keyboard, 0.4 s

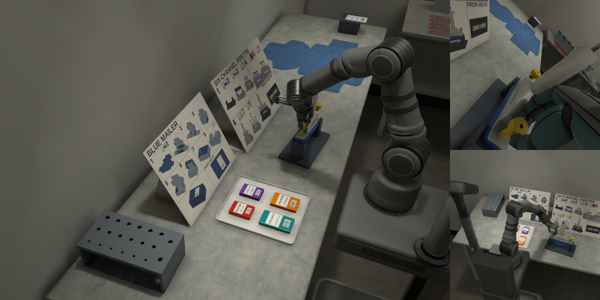R 281 838 1177, 0 100 1, 61 -1 79, 16, tips 11 25 104, 20 54 105, 5 53 104. Base. Camera 991, 1 63 78, 100 -2 0

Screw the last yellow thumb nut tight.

> w1 e48 x15
